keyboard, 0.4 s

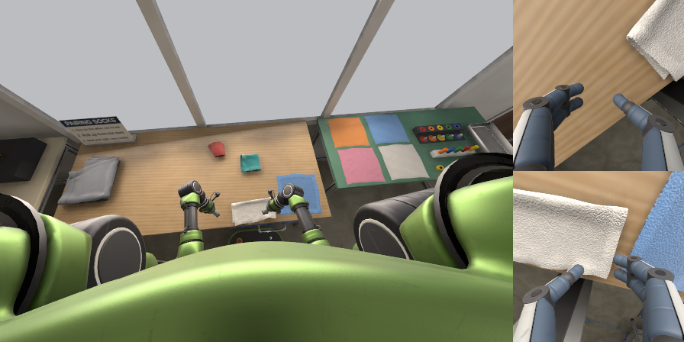R 87 969 192, -7 100 -3, 91 7 41, 42, tips 0 -30 146, 12 29 147, -12 29 147. L -242 950 198, 0 100 9, 70 6 -71, 42, tips 0 30 145, 12 -29 147, -12 -30 147. Base. Head -5 66. Camera 1821, 0 91 41, 100 0 0

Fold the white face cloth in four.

R> d1 f14 w14 e10 j1 x1 L> a51 r6 w20 i2 e3
